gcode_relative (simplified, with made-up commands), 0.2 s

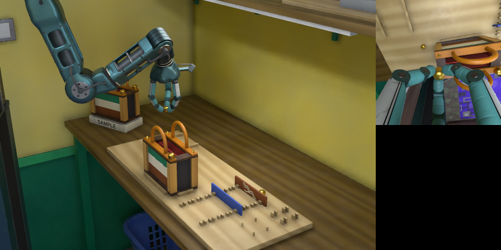R 432 72 241, 0 1 -100, -26 -96 -1, 14, tips 0 -14 152, 14 8 152, -14 8 153. Base. Camera 332 -1420 813, 10 91 -39, 99 -12 -1

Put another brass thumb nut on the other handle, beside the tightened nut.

G91 G1 X18.9 Y-42.4 Z4.8 A-0.1 B-2.2 C0.9 S0.3
